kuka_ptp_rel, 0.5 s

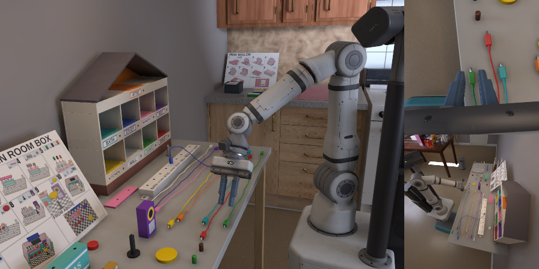R joints -38 -4 129 40 43 -83, 321 323 73, -2 53 -85, 100 6 1, 19. Torso joints 318. Base. Camera -14 1152 562, 42 -86 -31, -90 -43 -3

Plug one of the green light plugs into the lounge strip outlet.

PTP_REL {A1 0.74, A2 1.10, A3 1.32, A4 3.89, A5 -0.79, A6 -4.64}
